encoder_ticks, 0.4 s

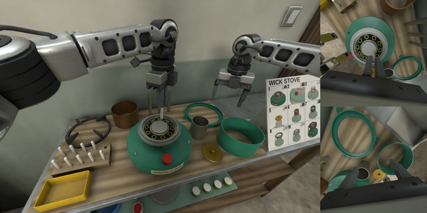R joints 107 55 -101 79 -81 94 -120, 502 -356 183, 0 0 -100, -59 -81 0, 90. L joints 105 -7 -91 56 -76 97 -63, 477 -79 220, -1 1 -100, 80 -60 -1, 9. Torso joints 383. Base. Camera 127 -15 453, 81 -14 -58, -17 -99 0
3262,2670,897,2949,1124,3119,682,90,3242,1970,1016,2684,1184,3148,1328,9,383,0,0,2048

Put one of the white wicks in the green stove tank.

3262,2670,897,2949,1124,3119,682,90,3223,1882,1006,2578,1169,3133,1305,6,383,0,0,2048
